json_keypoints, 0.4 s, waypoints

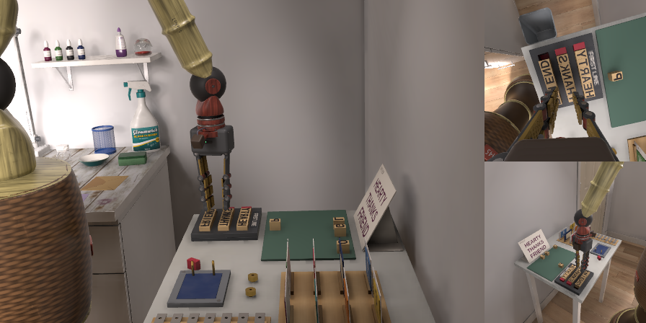R 502 24 82, 1 0 -100, 82 -57 0, 30. Base. Camera 178 -1300 550, 27 92 -27, 95 -30 -6
{"arm": {"points": [501.3, 23.3, 202.5, 481.2, 38.1, 82.4, 522.6, 9.5, 82.5]}, "base": [0.0, 0.0, 0.000]}

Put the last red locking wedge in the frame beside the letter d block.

{"arm": {"points": [417.1, -115.9, 199.2, 401.8, -96.4, 79.1, 432.4, -136.4, 79.3]}, "base": [0.1, 0.1, 0.000]}
